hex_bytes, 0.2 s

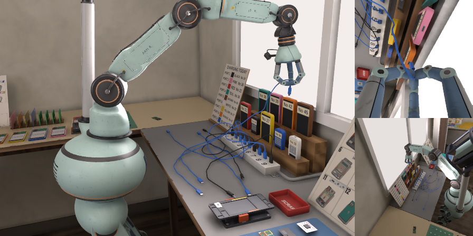R 411 246 1188, 13 99 -3, 98 -12 14, 0, tips 0 -6 132, 6 5 133, -6 4 131. Base. Camera 515, -1 29 96, 100 4 0

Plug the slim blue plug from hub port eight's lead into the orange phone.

7BF8048278107DA94AFF9800800800800800800800800800800800800
